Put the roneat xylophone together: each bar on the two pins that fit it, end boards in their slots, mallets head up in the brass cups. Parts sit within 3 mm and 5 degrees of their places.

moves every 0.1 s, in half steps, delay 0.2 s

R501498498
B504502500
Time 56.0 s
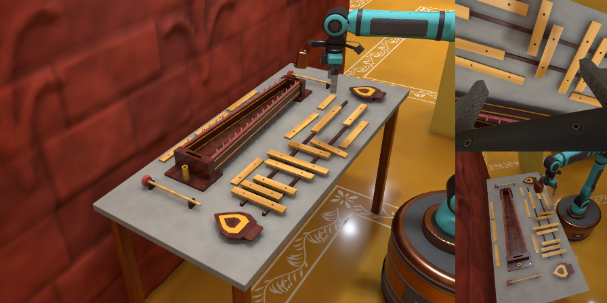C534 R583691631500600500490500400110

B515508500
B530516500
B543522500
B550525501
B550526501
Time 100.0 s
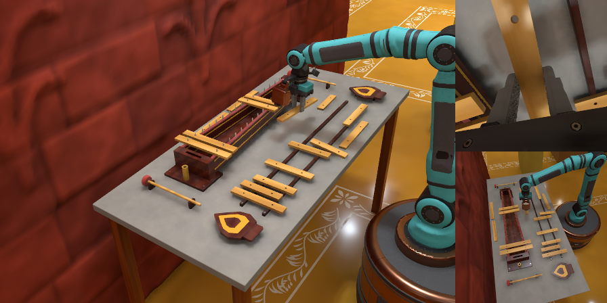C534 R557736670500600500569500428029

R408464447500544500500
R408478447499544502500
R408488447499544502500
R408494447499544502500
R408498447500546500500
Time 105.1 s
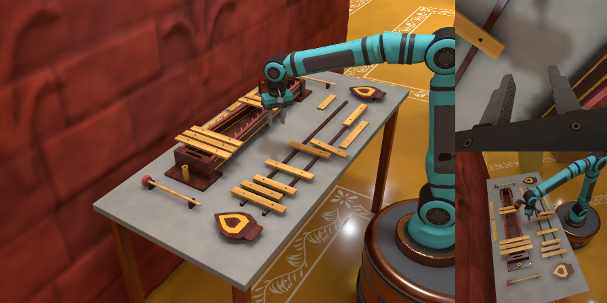C534 R536733636499600500403499476040

R635526521501544498500
R636524520501544498500
R638524521501544498500
R636524522501544498500
R636524522501544498500
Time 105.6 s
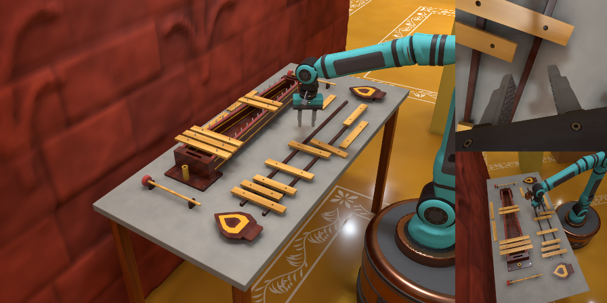C534 R566739641500600500401500510040

R636524520501544498500
R636524520501544498500
R633526520501542498500
R618522520501538498500
R596518517501530498500
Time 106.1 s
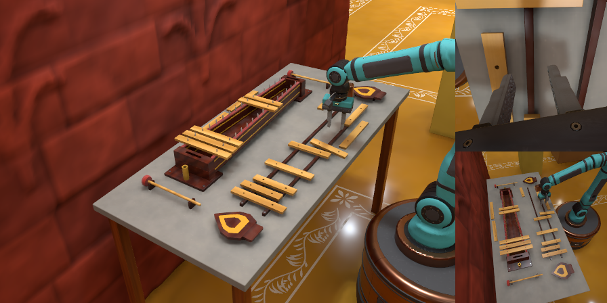C534 R596745645499600500410500543040

R560510510501518498500
hold
hold
hold
R502498501500500500500
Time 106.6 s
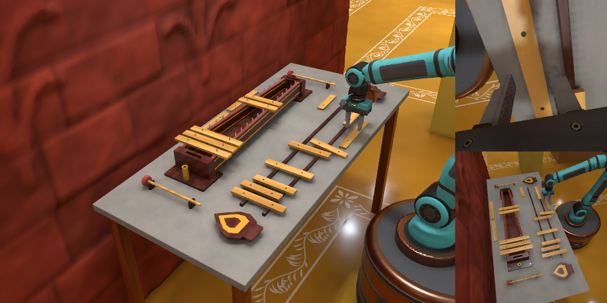C534 R611749648500600500419500558040

R503500503
R508512509
R514526517
R517538523
R517542520
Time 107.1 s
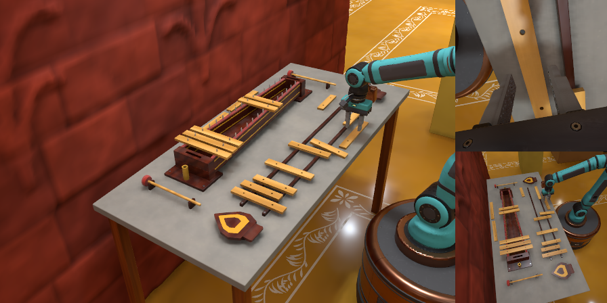C534 R612750649500600500419500558040

R511540512
R506534505
R503520503
R503508500
hold
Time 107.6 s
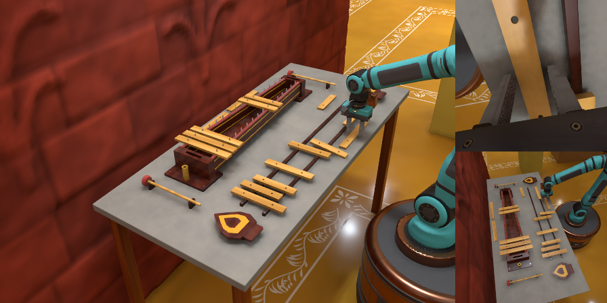C534 R614759652500600500419500558040

hold
R501498498500500500460
hold
hold
hold
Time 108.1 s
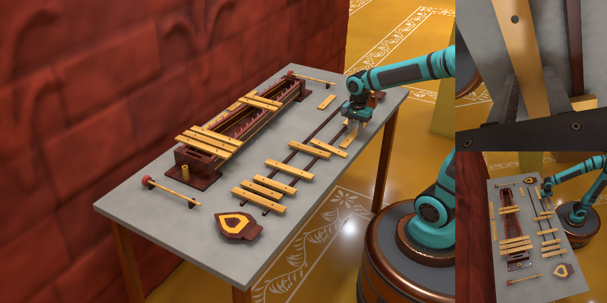C534 R614760652500600500419500558029

R498480499
R496448499500498500500
R480414496500494500500
R457394495500486500500
R428396488500476500500
R404410486498466499500
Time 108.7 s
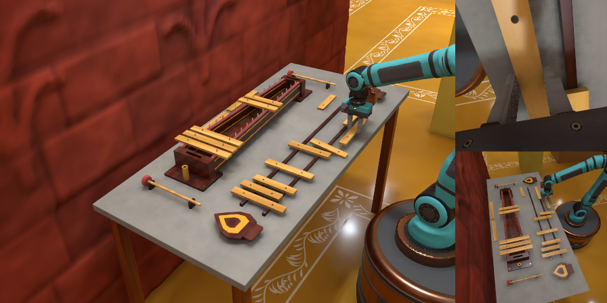C534 R613753652500600500418500557029

R385430483497460500500
R374448484499458502500
R370460483499456502500
R367470480499456502500
R365480479499454502500
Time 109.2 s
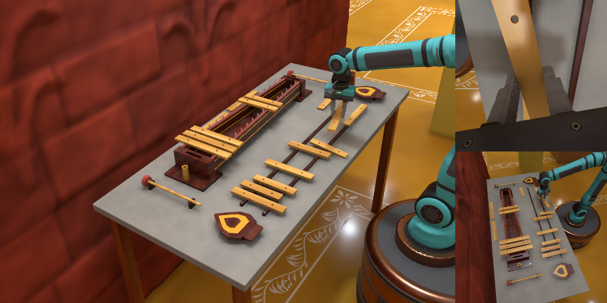C534 R592734650501600500407501536029

R364486480499454502500
R364490480499454502500
R364492480499454502500
R362494479500454503500
R364492480500454503500
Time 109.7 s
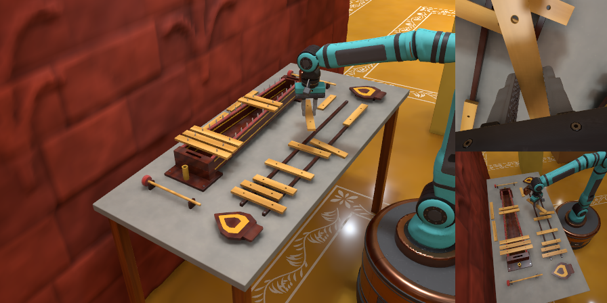C534 R563729645501600500400501502029

R362492482500454503500
R362492482499454502500
R361494481499452502500
R362494479499452502500
R364496480499454502500
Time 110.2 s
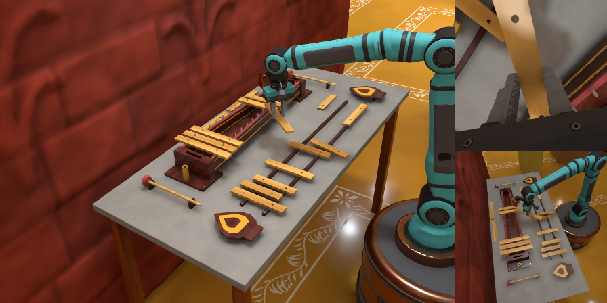C534 R533728641501600501406501467029

R364498480499454502500
R362500482499454502500
R362502479499454502500
R374510481500458503500
R395518484500464503500
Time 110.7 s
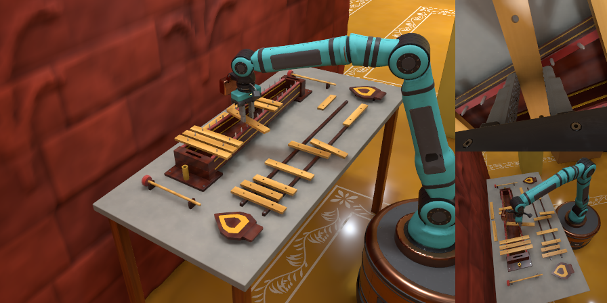C534 R502727637501600500423501436029

R427520490500476503500
R463512494500488500500
R487502497500496500500
hold
hold
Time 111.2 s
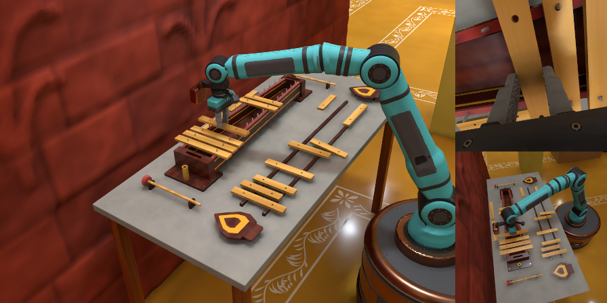C534 R481731634500600500441500419029

hold
R503504500
R502512501498500499500
R502518501
R501522498
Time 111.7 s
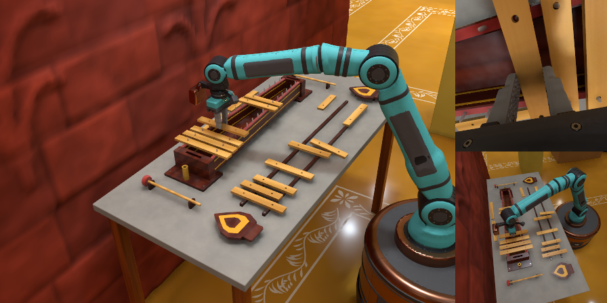C534 R481731634500600500441500419029

R503522500
R504520498
R501512498
hold
R501500498
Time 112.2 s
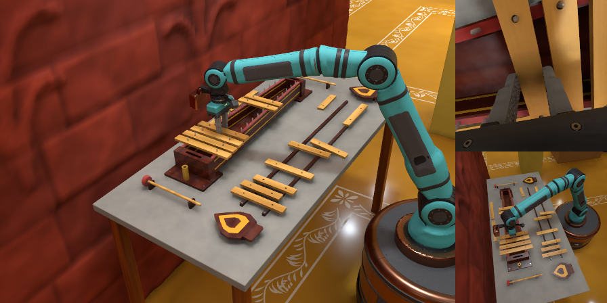C534 R481736634501600499441500419029

hold
hold
R503500500500500500510
R503500500500500500504
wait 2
R502480501502502501500
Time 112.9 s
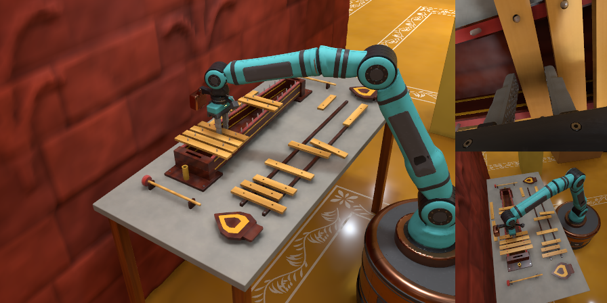C534 R481737635501600499441500419033

R503454505502504501500
R506432524502512501500
R511430549500522500500
R515446574500534500503
R520468591500542500500
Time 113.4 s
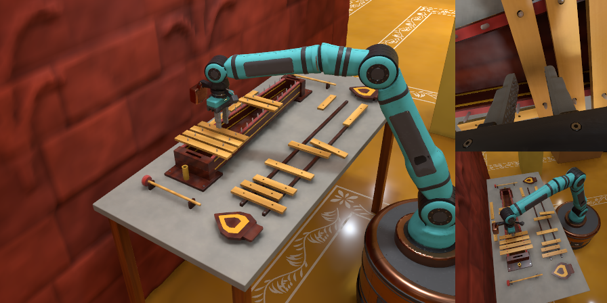C534 R481729637500600500438500421033

R521484595500544500500
R522494598501544498500
R520500596501544498500
R520506596501544498500
R520510596500546500504
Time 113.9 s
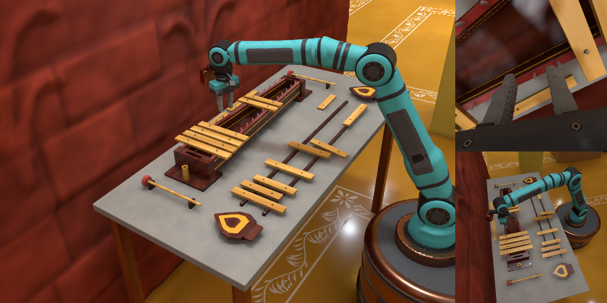C534 R485724657500600499417500445036

R521512595502544501500
R521514595502544501500
R523514596503544500500
R520514596501544498500
R520512596501546498500
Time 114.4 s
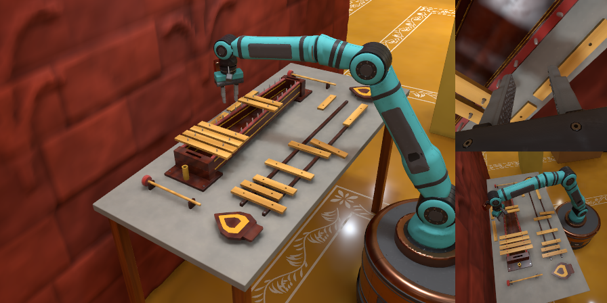C534 R489727678500600499403500476040

R520516596500544500500
R520516596502544501500
R523516596502544501500
R521518595503544500500
R521522595501546498500
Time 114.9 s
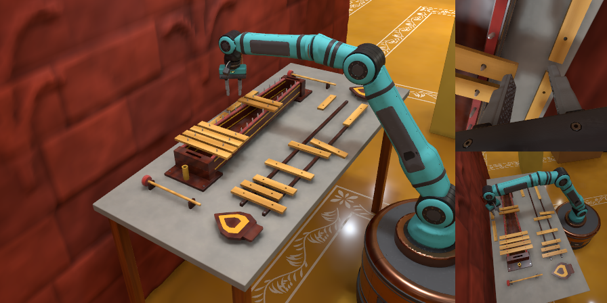C534 R493731700500600499401500510040

R520528596501544498500
R520536596500544500500
R520546596502544501500
R519556582502540501500
R515564563501530498500
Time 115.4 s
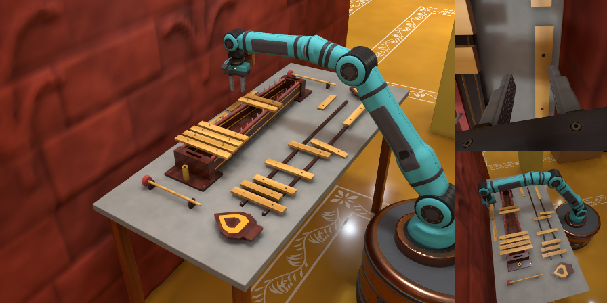C534 R497738722500600499410500543040

R510554535501516498500
R505532515
R503508503502502501500
hold
hold
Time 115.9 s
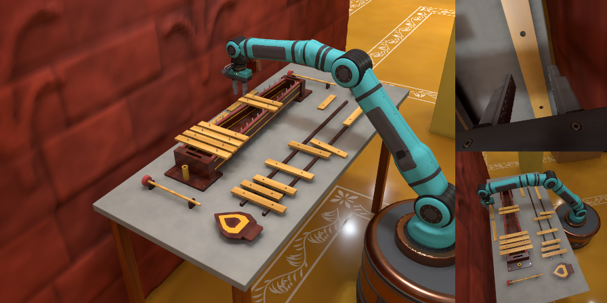C534 R499749733500600500419501558040

hold
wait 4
R511518509
R518538518
R520554520
R512550510
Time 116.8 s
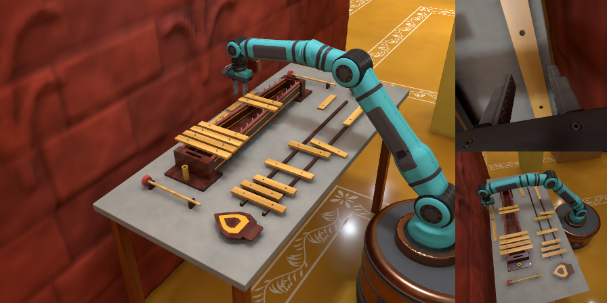C534 R500751734500600500419500558040

R506532502
hold
hold
hold
R501496498500500500460
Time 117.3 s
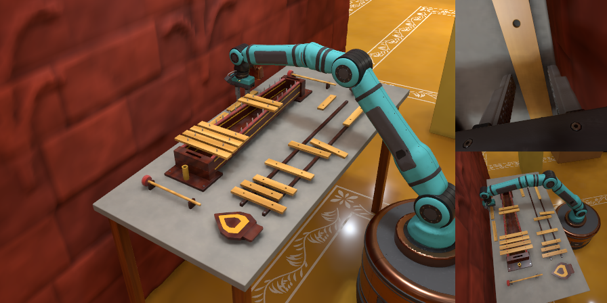C534 R502759736500600500419500558040

hold
hold
hold
R501480496
R501448496
R499410489500496500500
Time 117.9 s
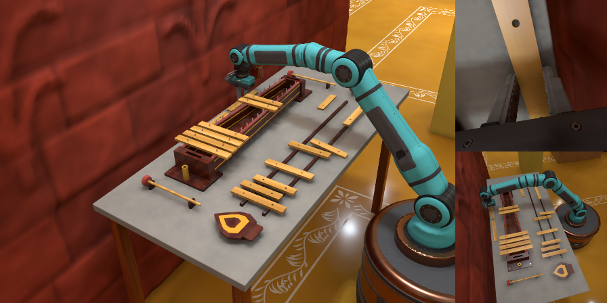C534 R502759736500600500419500559029

R498382477500490500500
R495378456500480500500
R491386434500470500500
R487406417500460500500
R486428409500456500500
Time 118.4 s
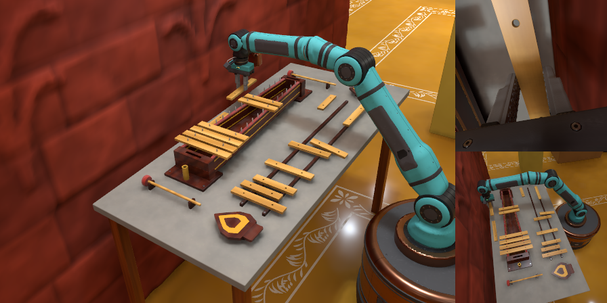C534 R501739731500600500415500552029

R487450405500454500500
R487466402500454500500
R487480402500454500500
R484488402500454500500
R484496402499454502500
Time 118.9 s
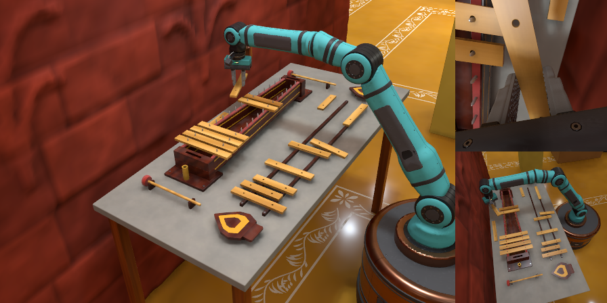C534 R498727711500600500402500521029

R484498402499454502500
R487500402499454502500
R487498402500454500500
R487500402500454500500
R484500402500454500500
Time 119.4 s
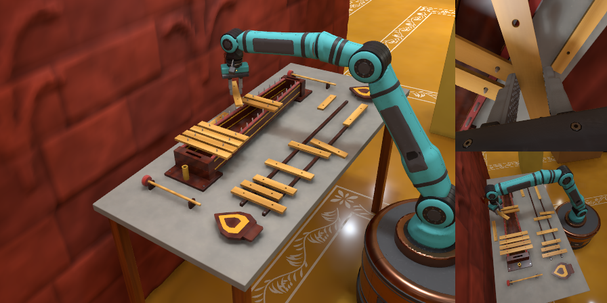C534 R495726690500600500401500485029

R486502403500454500500
R484500402499454502500
R487500402499454502500
R485500400499454502500
R485504400500454500500
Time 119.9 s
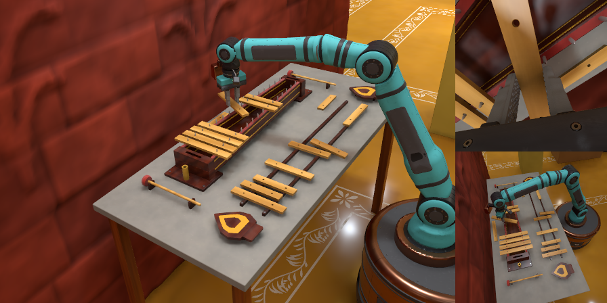C534 R491727669500600500413500451029

R485504400500454500500
R487508407500458500500
R488510421500464500500
R493510444500474500500
hold
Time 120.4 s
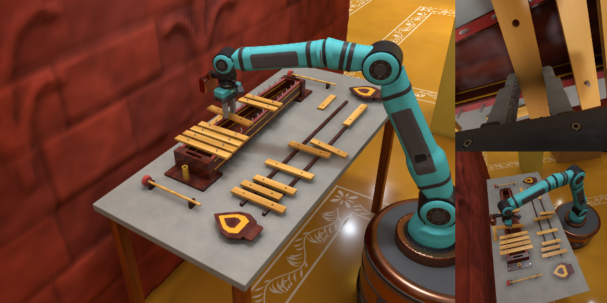C534 R488729648500600501434501424029

R500498487499494502500
hold
R501496498
hold
R503502500
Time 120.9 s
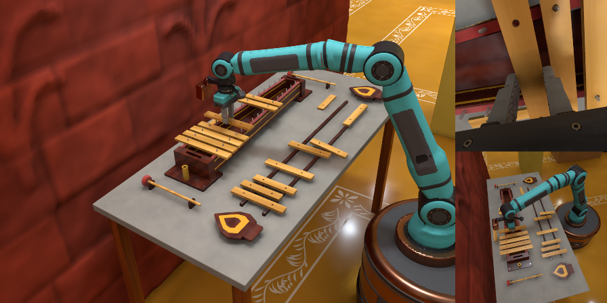C534 R487730643500600500442500419029

R504510498
R504518498498500499500
R501522498
R501524498
R501524498
R501518498
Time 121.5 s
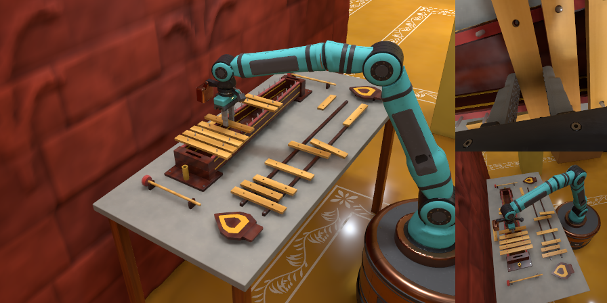C534 R487734643500600499442500419029

R501510498
hold
hold
hold
R501498498500500500510
R503498500500500500504
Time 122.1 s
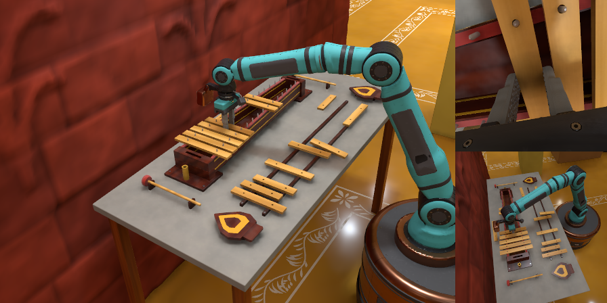C534 R487737643500600499442500419029

hold
hold
R501482498
R500454500502502501500
R496432507502510501500
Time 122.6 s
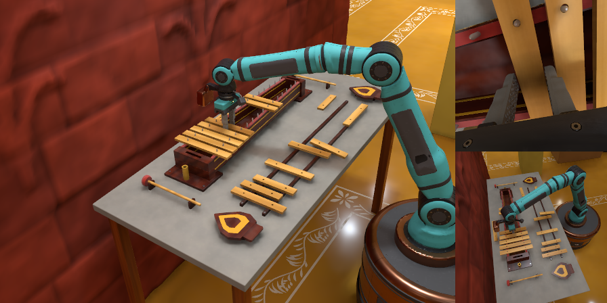C534 R487738643500600499442499419033

R491430516500522500500
R487446528500532500503
R481466534500540500500
R481482537500544500500
R480492538500544500500
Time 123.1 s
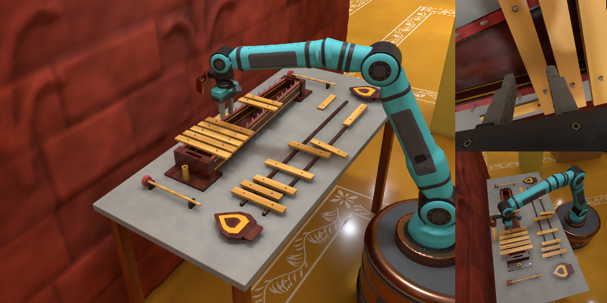C534 R485726646500600499431499427036

R481500537500544500500
R480504538500544500500
R480510538500544500504
R480510538500544500500
R481512537501544498500
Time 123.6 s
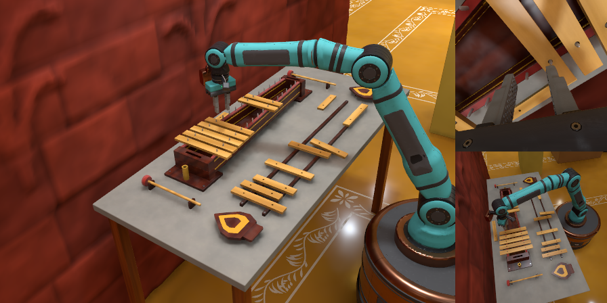C534 R480725655500600499411499455037

R479512537503546500500
R480512538503546500500
R480514538500544500500
R481514537500544500500
R481516537500544500500
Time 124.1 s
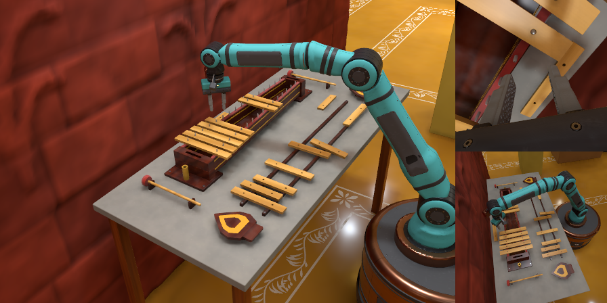C534 R475729664500600500401500488040

R479516537500544500500
R480518538500544500500
R480522538500544500500
R480526538502544501500
R480534538502544501500
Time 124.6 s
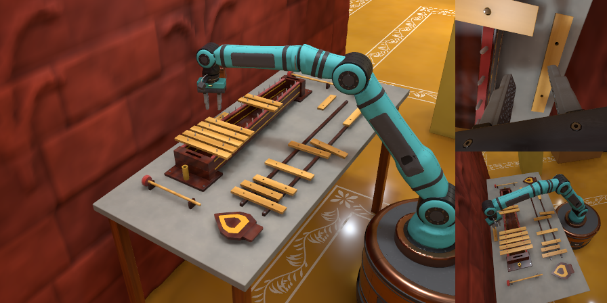C534 R471733673500600499402500522040

R481544537500544500500
R484556531500538500500
R488564524501530498500
R493554515501518498500
R498532506
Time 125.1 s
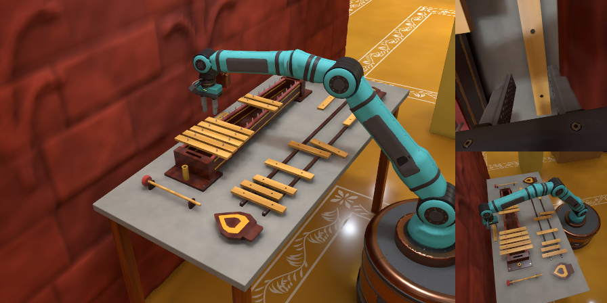C534 R466743681500600500415500552040

hold
hold
hold
hold
R511520509
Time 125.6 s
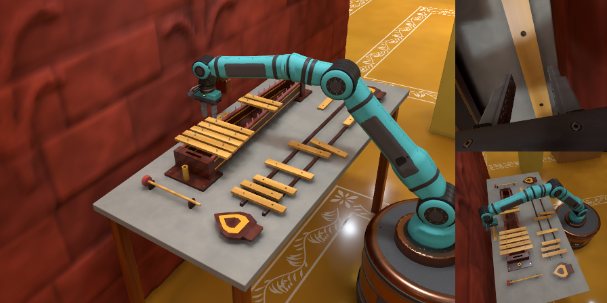C534 R466749682501600500418501557040

R518542518
R519558521500500503500
R511552512
R506532502
hold
hold
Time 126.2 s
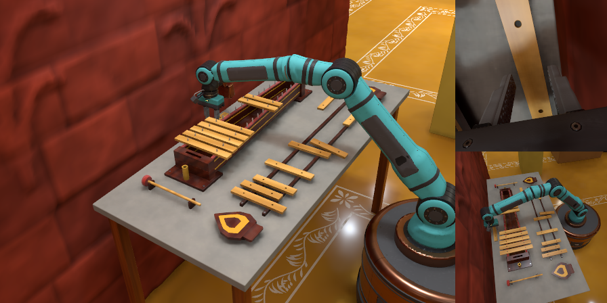C534 R468757686500600500418500557040

hold
R501498498501500498460
hold
hold
hold
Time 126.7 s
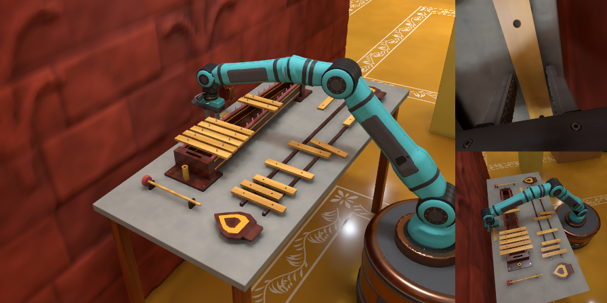C534 R468759686500600500418500557030

R501492498
R503464497
R503428497
R504388493500496500500
R505368491499490502500
R512364484500480500500
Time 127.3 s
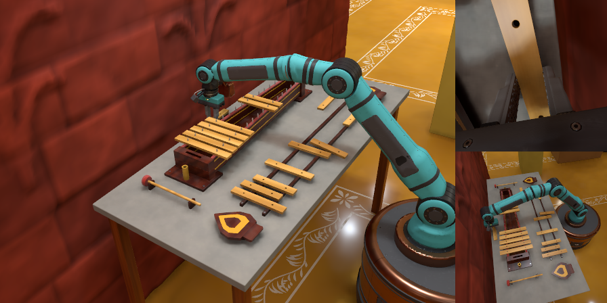C534 R468752686500600500418500557029

R517368477500472500500
R522388469500464500500
R526410464500458500500
R527442463500454500500
R528464461500452500500
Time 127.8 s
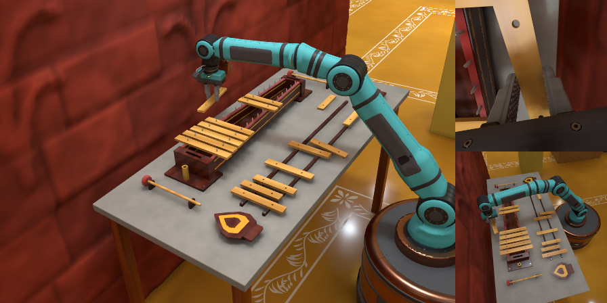C534 R471725681500600500408500540029

R530482462500454500500
R528494461500454500500
R528502461500454500500
R528508461500452500500
R528510461500454500500
